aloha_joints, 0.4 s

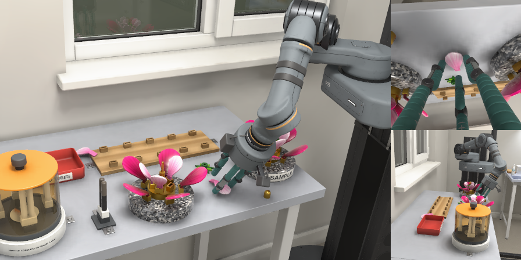R joints 23 -75 64 79 -49 68 93, 530 154 26, 19 -47 -86, 65 72 -25, 44. Torso joints 822. Base. Camera 950 1155 746, -28 -84 -47, -96 28 7
[0.395, -1.313, 1.113, 1.372, -0.861, 1.193, 1.630, 0.35, 0.822, 0.000, 0.000, 0.000]

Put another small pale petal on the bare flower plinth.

[0.393, -1.311, 1.064, 1.391, -0.862, 1.224, 1.602, 0.25, 0.822, 0.000, 0.000, 0.000]
